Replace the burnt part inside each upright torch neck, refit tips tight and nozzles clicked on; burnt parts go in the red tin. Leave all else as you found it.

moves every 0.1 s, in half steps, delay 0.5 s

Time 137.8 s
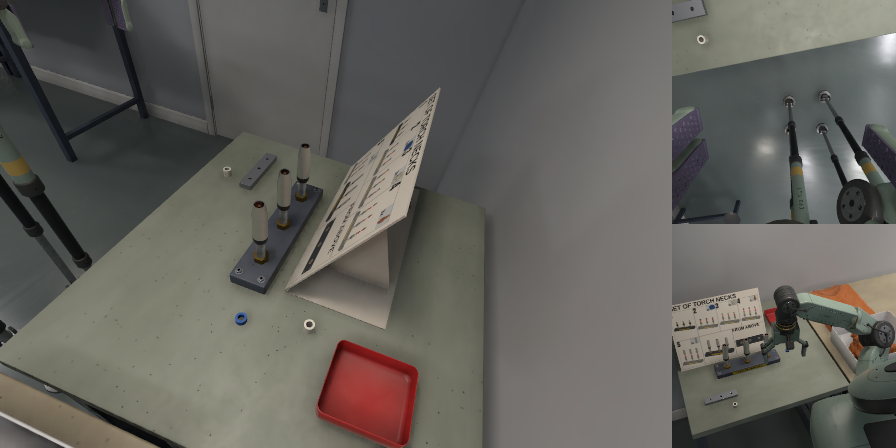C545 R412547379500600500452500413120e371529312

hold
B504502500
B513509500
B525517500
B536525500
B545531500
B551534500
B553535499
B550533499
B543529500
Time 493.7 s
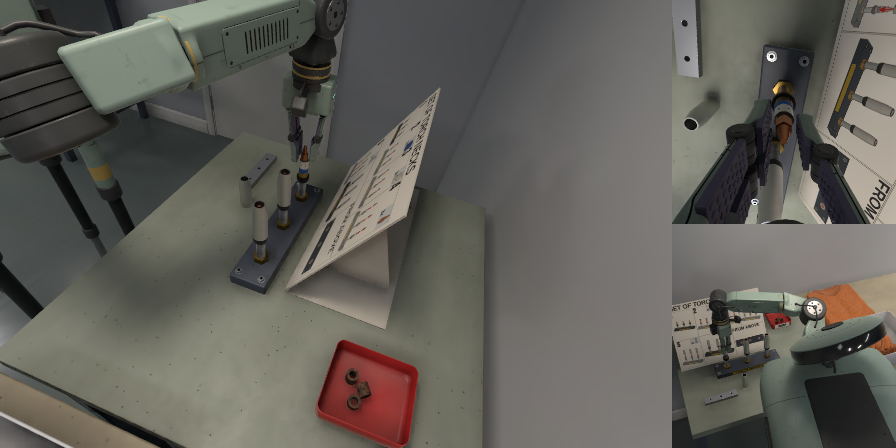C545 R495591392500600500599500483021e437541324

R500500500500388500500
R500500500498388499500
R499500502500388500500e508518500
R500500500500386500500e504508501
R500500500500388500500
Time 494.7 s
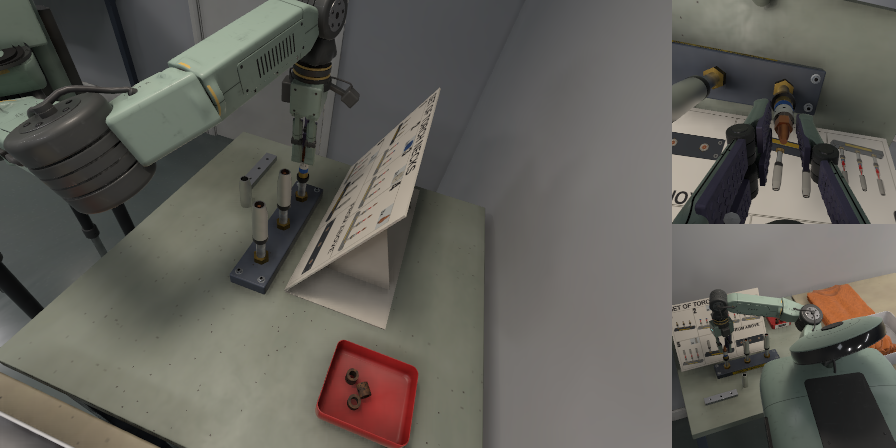C545 R495591392500600500485500599021e443554323

R498498499501386498500e496492499
R500500500500386500500
R501500498498388499500e502502501
R500502500500386500500e498496499
R500500500500388500500
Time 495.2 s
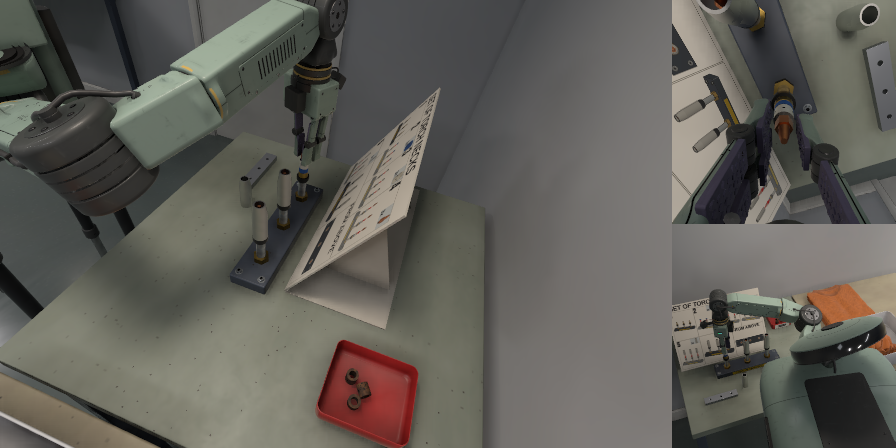C545 R495591392500600500413500549021e443554323

R500500500500388500500e500500500
R500500500500386500500e498498499
R500500500500388500500
R500500500500386500500e498498499
R500500500500386500500
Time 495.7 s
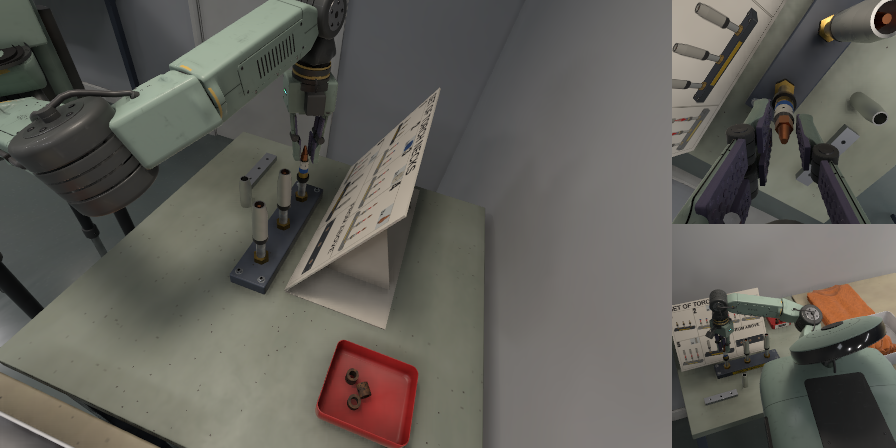C545 R495591392500600500412500452021e443554322

R500500500500396500500e504508501
R500500500500432500500
hold
R500500500500496500500
R499500502500500500479
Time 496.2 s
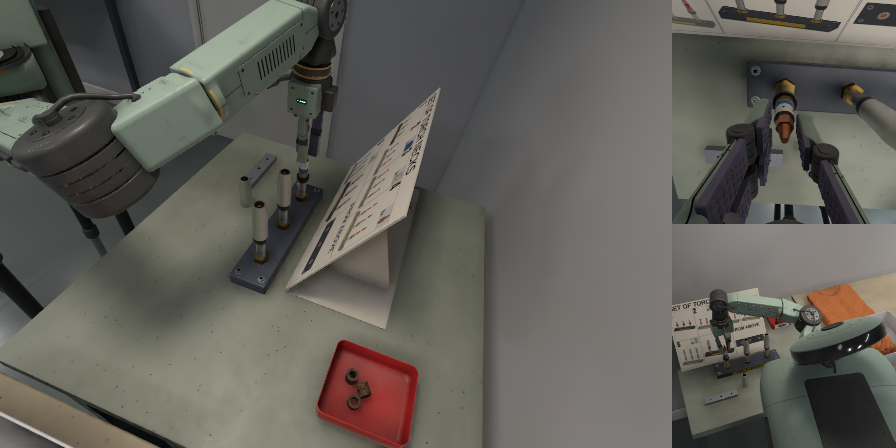C545 R495591392500600500495500400021e443554322

hold
R500500500
hold
hold
hold
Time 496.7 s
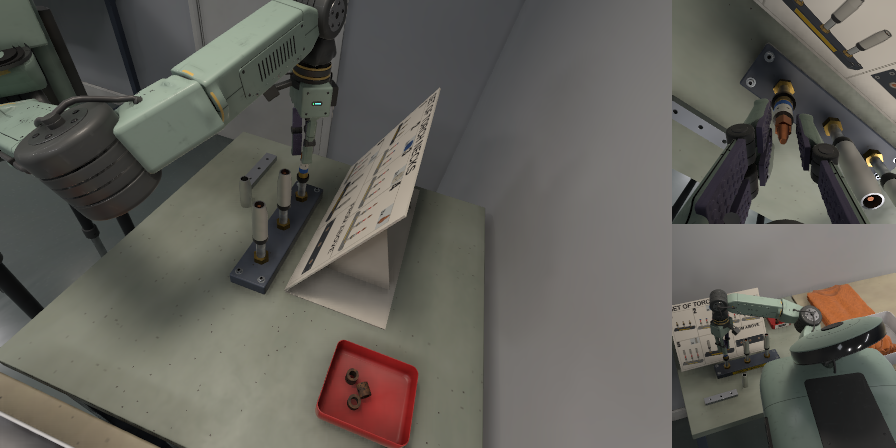C545 R495591392500600500534500406021e444556323

hold
hold
hold
hold
hold
hold
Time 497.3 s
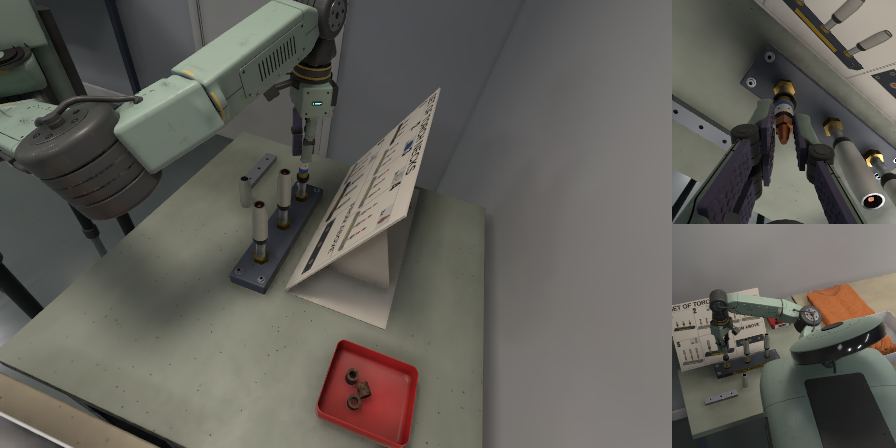C545 R495591392500600500534500406012e444556323

R500500500500508500500
R499500502500544500500
R499500502500586500500
R499500502500610500500
R500500500500612500500
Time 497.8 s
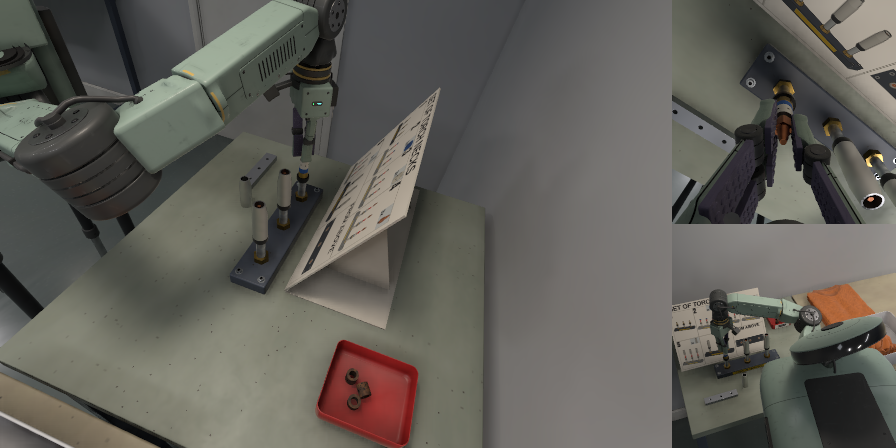C545 R495591392500600500534500406011e444556323

R500500500500612500500
R500500500500612500500
R500500500500616500500
R502500501500612500500e496488501
R502500501500612500500e500500500
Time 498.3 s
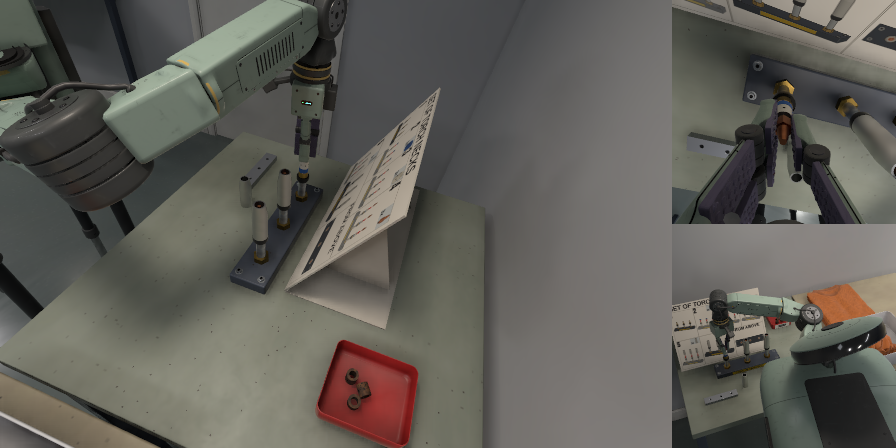C545 R495591392500600500474500403010e441550323

R502500501500614500500e502508499
R502500501500612500500e500502500
R502500501500616500500e502506499
R502500501500616500500
R500500500500612500500e501502498
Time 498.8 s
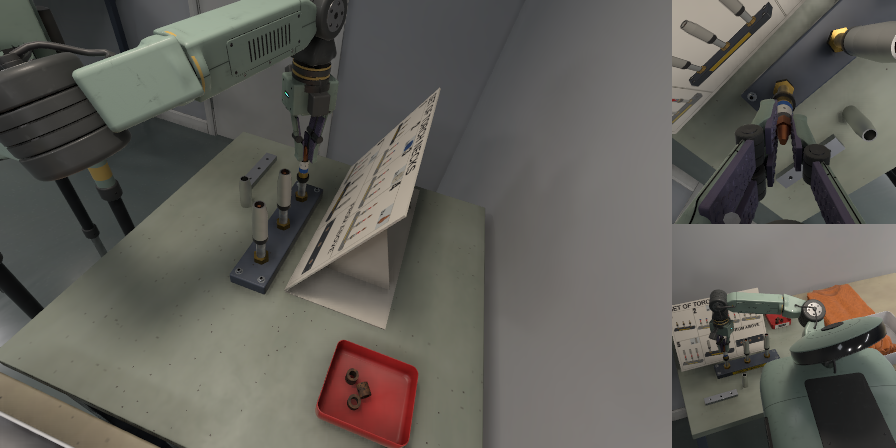C545 R495591392500600500405500470010e439545323

R500500500500614500500e500500500
R500500500500616500500e506510500
R500500500500614500500
R500500500500614500500e500500500
R501500498500614500500e500500500
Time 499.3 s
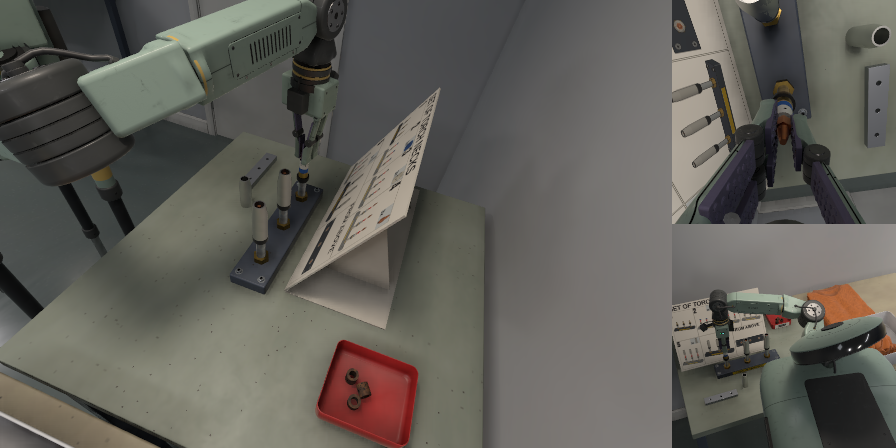C545 R495591392500600500423500564010e439545323

R501500498500612500500e502506499
R500500500500614500500e502500501
R500500500499614502500e498494501
R500500500499614502500e500500500
R500500500500612500500
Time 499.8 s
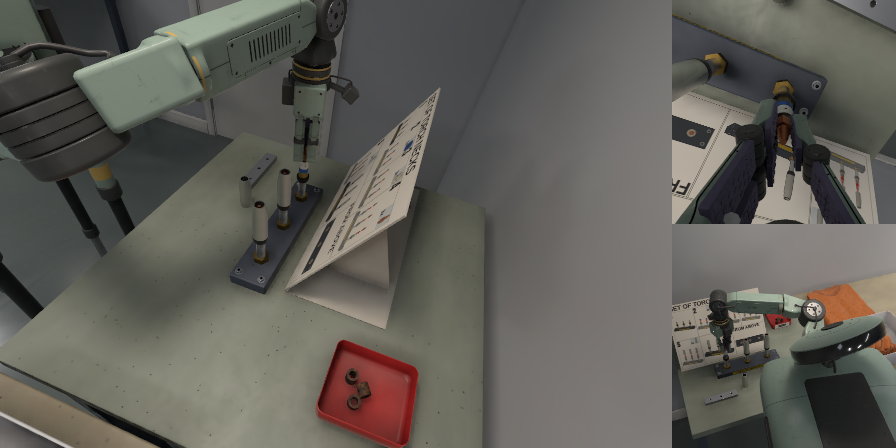C545 R495591392500600500524500597010e439546323

R498500499500614500500e500502500
R498500499500606500500e500502500
R500500500500568500500
R500500500500528500500
hold
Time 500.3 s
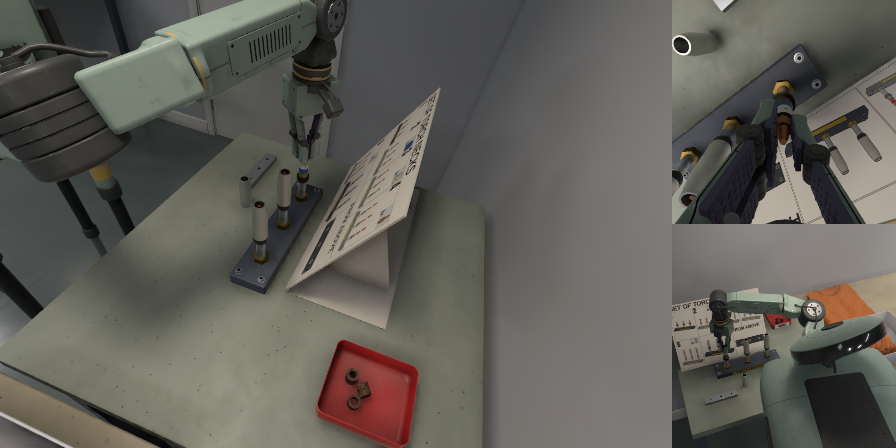C545 R495591392500600500591500540010e438544323

hold
R500500500500500500510
hold
hold
R500500500
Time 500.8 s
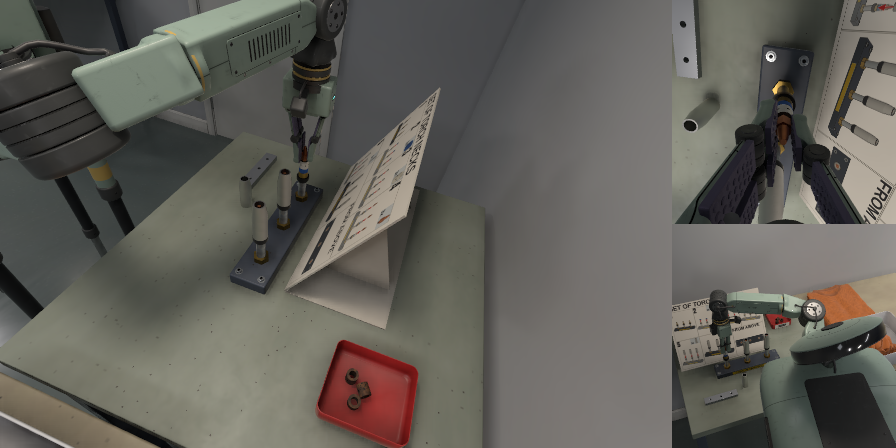C545 R495591392500600500598500480010e438544323

R500500500500492500500
R500498500500454500500
R500500500500414500500
R500500500500392500500
R500502500500386500500e520540497
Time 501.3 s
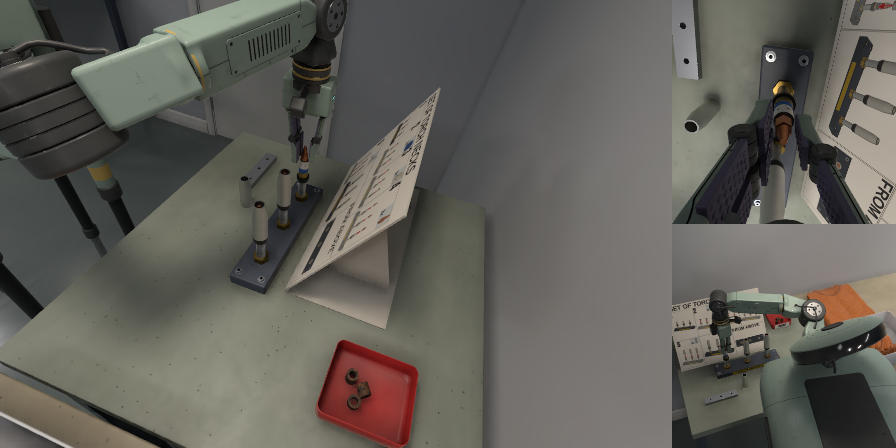C545 R495591392500600500598500480021e438544323

R499500502500386500500
R500500500500388500500
R500500500500388500500e504506501
R500500500500386500500
R500500500498386499500e502504501
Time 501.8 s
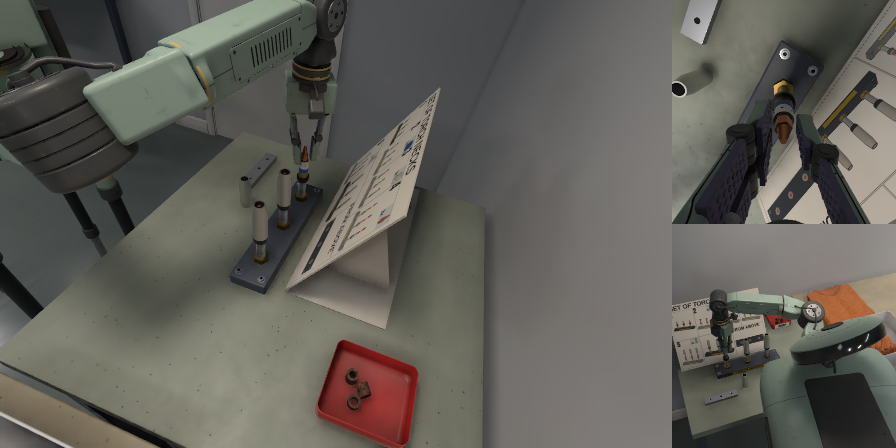C545 R495591392500600500592500540021e441550322

R500500500500386500500e498498499
R500500500500388500500
R500500500500386500500e496492499
R500500500500386500500
R498500499500386500500e500502500
